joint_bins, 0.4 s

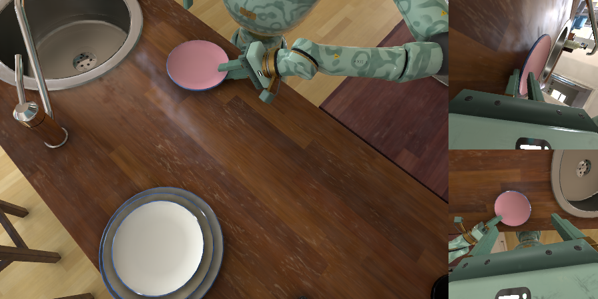R joints 130 17 -98 86 -99 115 -149, 473 -45 231, 0 0 -100, 0 -100 0, 110. L joints 76 61 -87 126 96 -30 77, 428 84 25, 22 -81 -54, 13 -52 84, 18. Torso joints 284. Camera 850 317 622, -36 -18 -92, -53 84 4

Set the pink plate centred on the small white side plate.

128 128 128 128 128 128 128 255 133 129 130 132 125 124 139 0 128
